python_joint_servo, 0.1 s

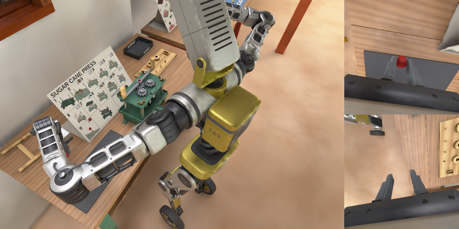R joints 123 78 -103 123 -74 102 -59, 330 -320 306, 0 0 -100, 96 26 0, 39. L joints 54 82 -66 95 -96 78 25, 384 470 109, 0 0 -100, 20 -98 0, 23. Torso joints 452. Base. Camera -220 503 975, 39 -47 -79, -72 -69 5
right.servo_j([2.148, 1.356, -1.802, 2.145, -1.287, 1.783, -1.033])
right.gripper.move(0.039)
left.servo_j([0.935, 1.424, -1.150, 1.662, -1.684, 1.369, 0.435])
left.gripper.move(0.023)
torso.move(0.452)
base.move(0.000, 0.000, 0.000)

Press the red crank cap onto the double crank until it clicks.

left.servo_j([0.991, 1.391, -1.107, 1.786, -1.689, 1.486, 0.580])
left.gripper.move(0.000)
